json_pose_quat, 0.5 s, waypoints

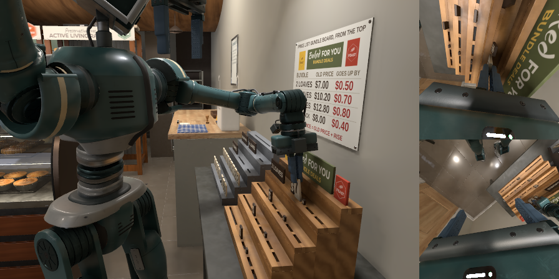R 301 -81 1343, 0 0 -100, 0 100 0, 110. L 492 195 1025, 14 -3 -99, 86 50 10, 5. Base. Camera 571 -542 1288, -41 89 -22, 91 42 0
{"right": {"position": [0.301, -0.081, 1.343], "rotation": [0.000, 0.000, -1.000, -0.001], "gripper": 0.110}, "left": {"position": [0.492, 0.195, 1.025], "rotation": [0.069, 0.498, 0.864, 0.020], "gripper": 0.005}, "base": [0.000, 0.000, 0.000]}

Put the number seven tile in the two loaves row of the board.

{"left": {"position": [0.498, 0.193, 1.017], "rotation": [0.007, 0.500, 0.866, 0.001], "gripper": 0.000}}
